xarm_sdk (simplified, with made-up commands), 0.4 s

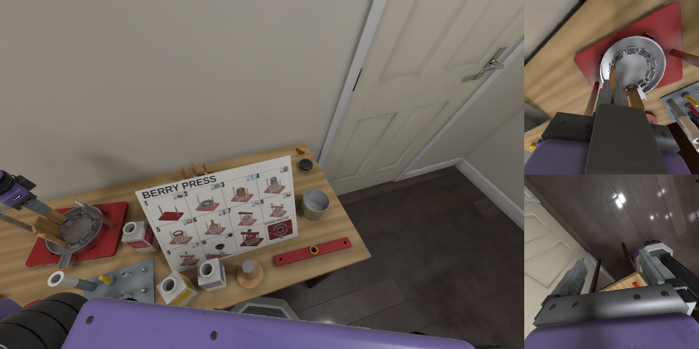R 450 -670 354, 0 0 -100, -100 6 0, 94. L 346 709 137, 0 0 -100, -38 -92 0, 8. Base. Head 6 54. Camera 123 7 722, 58 6 -81, 10 -100 0
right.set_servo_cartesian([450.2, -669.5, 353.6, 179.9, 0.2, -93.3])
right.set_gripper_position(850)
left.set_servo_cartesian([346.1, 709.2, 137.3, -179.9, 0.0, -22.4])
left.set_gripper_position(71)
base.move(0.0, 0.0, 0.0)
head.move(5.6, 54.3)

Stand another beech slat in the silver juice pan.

right.set_servo_cartesian([450.2, -669.7, 353.5, 179.9, 0.2, -93.3])
left.set_servo_cartesian([345.3, 710.0, 126.3, -179.9, 0.0, -22.4])
left.set_gripper_position(0)
